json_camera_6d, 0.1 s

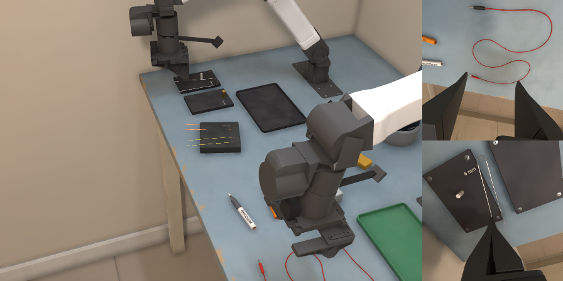R -68 -179 1327, 1 76 65, 11 65 -76, 0. L 190 164 816, -10 75 66, 34 65 -69, 75. Camera 771, -1 -76 -65
{"right": {"position": [-0.068, -0.179, 1.327], "rotation": [0.994, -0.081, 0.074, 0.109, 0.647, -0.755], "gripper": 0.000}, "left": {"position": [0.190, 0.164, 0.816], "rotation": [0.937, -0.154, 0.314, 0.336, 0.646, -0.685], "gripper": 0.075}}

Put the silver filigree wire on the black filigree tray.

{"right": {"position": [-0.066, -0.194, 1.315], "rotation": [0.994, -0.079, 0.074, 0.108, 0.647, -0.755], "gripper": 0.000}, "left": {"position": [0.190, 0.164, 0.816], "rotation": [0.937, -0.154, 0.314, 0.336, 0.646, -0.685], "gripper": 0.075}}
